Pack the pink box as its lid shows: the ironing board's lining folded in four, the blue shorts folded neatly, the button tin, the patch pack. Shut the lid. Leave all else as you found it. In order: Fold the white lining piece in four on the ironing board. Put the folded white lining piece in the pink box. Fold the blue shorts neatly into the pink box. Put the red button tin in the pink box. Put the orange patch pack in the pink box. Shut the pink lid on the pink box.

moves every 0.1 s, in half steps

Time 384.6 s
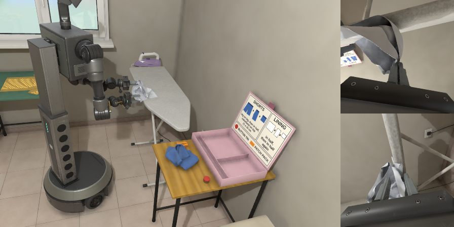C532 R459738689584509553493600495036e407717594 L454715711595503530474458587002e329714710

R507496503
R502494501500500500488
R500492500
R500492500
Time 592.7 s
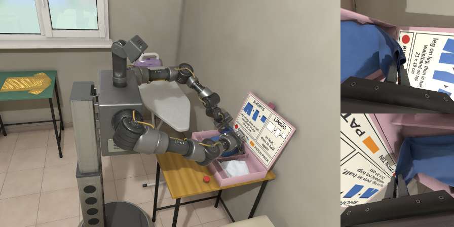C532 R625727566538547579432573489006e555680468 L619723583570566525566426510005e532643603

R480526491494492504500 L476530491494490504500
R480528491495492506500 L476530491495490506500
R480528491495492506500 L476528489495492506500
R480528491496490505500 L476530489496492505500
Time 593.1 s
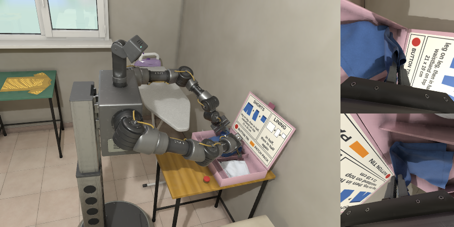C532 R621733565531552580430570482006e555680468 L614729581566570527568429517005e532647602

R477530492494490504500 L476530491496490505500
R479526493494492504500 L476528491494490504500
R479522493494494504500 L476526491494492504500
R478520490494494504500 L476522491494494504500
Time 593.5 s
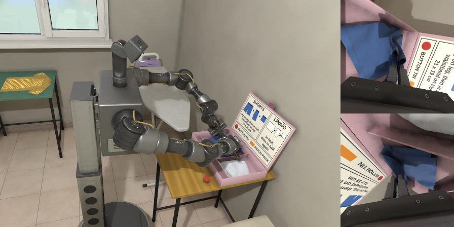C532 R617739563525556579430567475006e555681468 L609735579562573528569432524005e532651601

R478518490494494504500 L476520491494496504500e499506497
R476518489496494505500 L474520490494496504500
R477518492496496505500 L476520491496494505500
R477518492494496504500 L476520491496494505500
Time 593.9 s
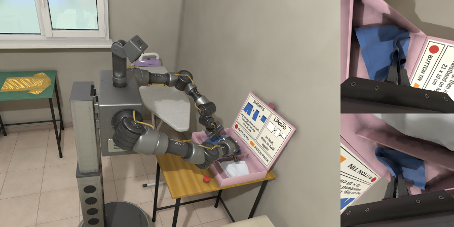C532 R612743561520559578429564470006e555682465 L604740577559576528570435529005e532653601

R477518492494494504500 L476520491494496504500
R480516491497494503500 L476518491495496502500
R485510495 L485512495
L495504498499498502500
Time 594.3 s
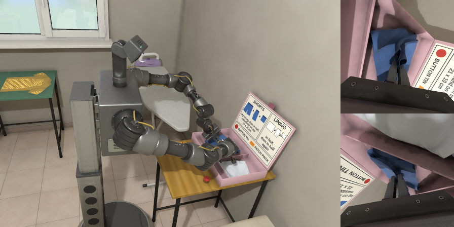C532 R608746560517562577429561466006e555684464 L599743575557578527570437533005e532656602

hold
hold
R496502498497500501500 L496502498
R494504499 L492504499499500502500
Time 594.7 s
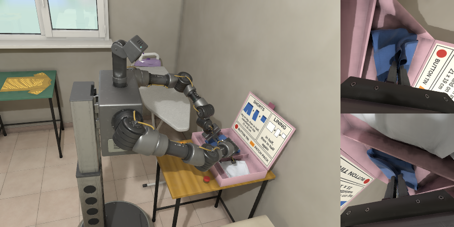C532 R608746560516562576429561466006e555683464 L599743575556578527571437533005e532656601

R492504499499500502500 L492506499
R493506497 L493504497499500502500
R495504498499500502500
R498500499 L498500499
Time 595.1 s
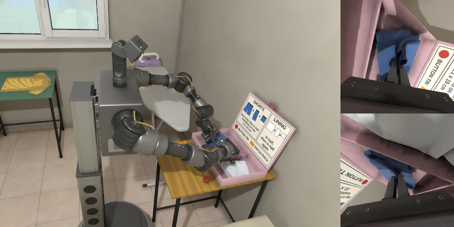C532 R606748559516563576428560465006e554684463 L598744574556579526571438533005e532656602

hold
hold
R500500500500500500520 L500500500498500499521
L500500500
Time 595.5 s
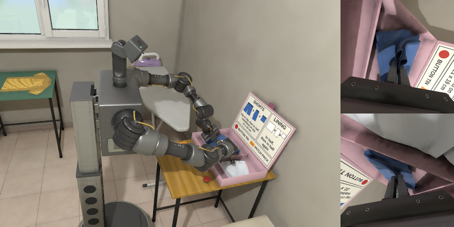C532 R606747559516563576428560465006e554684463 L598745575556579526571438534005e531656602

hold
hold
hold
hold
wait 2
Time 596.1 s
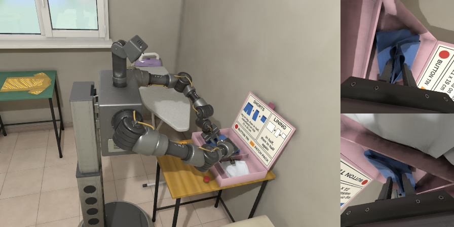C532 R606747559516563576428560465026e554684463 L598745575556579526571439534026e531656602

R496492489 L495492498
R493484481 L487484494
R491480476e511494457 L484482493
R491480476 L484482493
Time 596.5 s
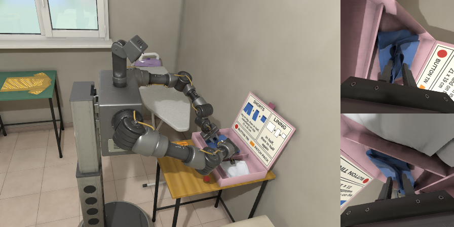C532 R605745556516563576428560465026e556684457 L596742574556579526571438534026e531655603

R494480475 L484484493
R495482478500500500503 L485484493500500500503
R493482477 L485482493
R491480476500500500507 L485480495502500501505
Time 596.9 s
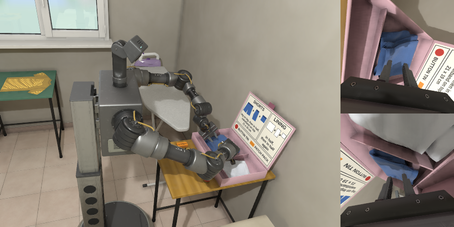C532 R604741551516563576428560465029e557683449 L592739572556579526571438534029e531653603

R487472466 L479474497
R481464454502500501505 L475466502500498500505e500472509
R477462448 L472462503e499468508
R477462450500498500505 L472460503500500500505e499458506
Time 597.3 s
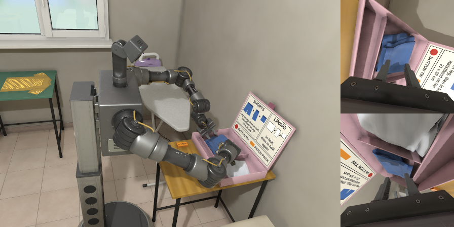C532 R600734542516563576427560466038e557681436 L587732572556579526571438534039e531648605

R478460451 L472462503e502450501
R479464453 L474464504e502446495
R487476470 L483478503e499464497
hold
